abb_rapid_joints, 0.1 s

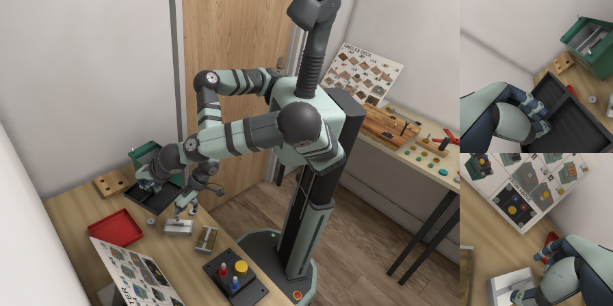R joints 106 -12 58 92 51 22 -6, 465 117 117, -1 1 -100, 94 34 -1, 35, tips 13 6 105, 12 72 106, 5 36 62, -8 34 55. L joints 146 26 20 98 6 -26 -53, 558 170 319, 0 0 -100, -72 70 0, 4, tips 12 -30 104, 20 -46 105, 5 -47 106, -9 -36 47. Torso joints 829. Base. Camera 522 793 974, -21 -73 -65, -97 23 6
T_ROB_R: MoveAbsJ [105.6,-11.7,58.4,92.3,50.6,22.4,-5.7], vmax, fine, tool0;
T_ROB_R: g_MoveTo 35.4;
T_ROB_R: Set_thumb [12.5,6.4,104.5];
T_ROB_R: Set_index [12.5,72.4,105.7];
T_ROB_R: Set_middle [5.4,36.4,62.3];
T_ROB_R: Set_ring [-8.4,33.9,55.2];
T_ROB_L: MoveAbsJ [145.8,26.1,20.0,97.7,6.0,-26.5,-52.8], vmax, fine, tool0;
T_ROB_L: g_MoveTo 3.7;
T_ROB_L: Set_thumb [11.9,-30.4,104.0];
T_ROB_L: Set_index [19.6,-46.4,105.4];
T_ROB_L: Set_middle [5.3,-47.1,105.9];
T_ROB_L: Set_ring [-8.6,-36.0,47.1];
Set_torso [828.6];
Set_base [0.0,0.0,0.0];

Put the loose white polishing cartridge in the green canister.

T_ROB_R: MoveAbsJ [105.3,-12.9,59.2,89.0,56.7,21.0,2.1], vmax, fine, tool0;
T_ROB_R: Set_thumb [12.7,6.9,104.5];
T_ROB_R: Set_index [12.5,72.0,105.7];
T_ROB_R: Set_middle [5.4,36.4,62.4];
T_ROB_R: Set_ring [-8.4,33.4,55.6];
T_ROB_L: g_MoveTo 0.0;
T_ROB_L: Set_thumb [13.7,-40.0,100.4];
T_ROB_L: Set_index [19.1,-40.2,102.9];
T_ROB_L: Set_middle [5.2,-42.2,103.0];
T_ROB_L: Set_ring [-8.6,-36.0,47.0];
Set_base [-0.1,0.0,0.0];
